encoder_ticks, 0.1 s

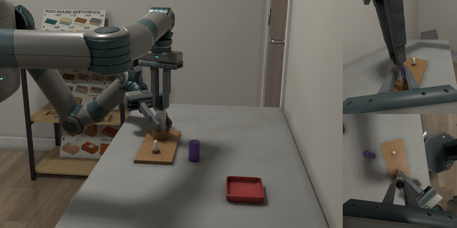R joints 90 15 -84 93 -89 96 -166, 597 4 908, 0 0 -100, -90 43 0, 24. L joints 19 15 -20 119 53 -64 158, 604 -6 844, 49 -80 -34, -86 -52 0, 30. Torso joints 609. Base. Camera 678 -1363 1312, -3 95 -31, 100 4 0
3075,2216,1097,3104,1030,3143,156,24,2266,2220,1816,3407,2655,1316,3849,30,609,0,0,2048

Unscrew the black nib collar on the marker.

3076,2215,1097,3103,1030,3143,418,35,2265,2220,1817,3405,2656,1316,3847,0,609,0,0,2048
